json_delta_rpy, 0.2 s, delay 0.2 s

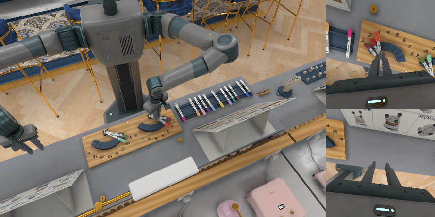R 532 -482 113, 0 0 -100, 14 -99 0, 38. L 483 110 66, 0 1 -100, 53 -85 -1, 10. Base. Camera 1054 -22 1067, -51 15 -85, 27 96 1

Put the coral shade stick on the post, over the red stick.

{"left": {"position": {"x": 0.4, "y": -0.2, "z": -0.6}, "rotation": {"roll": -0.2, "pitch": -0.1, "yaw": 0.0}, "grip": 0.00}}
